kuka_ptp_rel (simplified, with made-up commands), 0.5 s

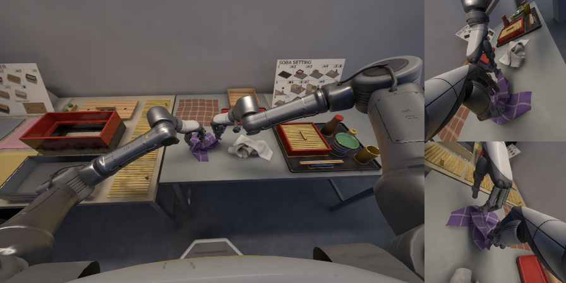R joints 83 50 -107 108 49 -24 42, 630 -64 900, 4 -3 -100, 50 87 0, 0, tips 19 51 134, 28 57 136, 6 49 132, -11 51 131. L joints 38 37 -47 116 48 -65 11, 590 48 905, 4 -7 -100, -54 84 -8, 34, tips 14 -26 134, 25 -76 135, 6 -76 135, -11 -76 131. Torso joints 758. Base. Head -3 50. Camera 133 -4 1452, 64 -3 -77, -5 -100 0

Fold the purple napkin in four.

R: PTP_REL {A1 0.65, A2 0.38, A3 -0.54, A4 -0.17, A5 1.11, A6 0.69, A7 -0.85}
R: SET_thumb({thumb_x 0.0, thumb_y 0.0, thumb_z -1.0})
L: PTP_REL {A1 -1.86, A2 -4.57, A3 -1.22, A4 2.63, A5 -14.31, A6 -11.62, A7 18.80}
L: GRIP(34.1)
